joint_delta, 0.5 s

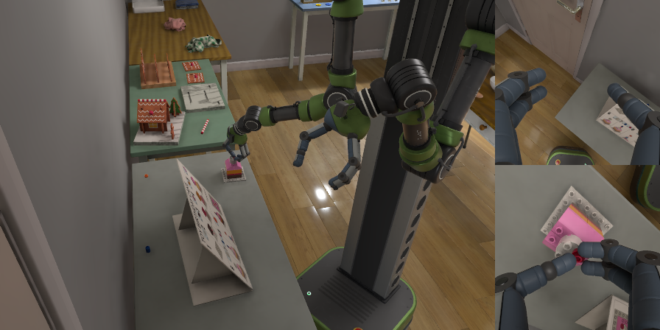R joints 64 -12 83 -18 -28 -152, 223 -544 835, 5 -7 -100, -20 98 -8, 3, tips 0 -10 129, 12 9 130, -12 10 131. L joints 0 20 129 40 -97 103, 619 149 1353, 71 0 -71, 6 -100 6, 71, tips 0 44 145, 12 -44 146, -12 -44 146. Torso joints 835. Base. Camera 1168 528 1843, -56 -59 -59, -73 69 0

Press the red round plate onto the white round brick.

R497503490483505521498t500504498i500497499m500495498 L499501498499500500500t500500500i500500500m500500500 B500500500
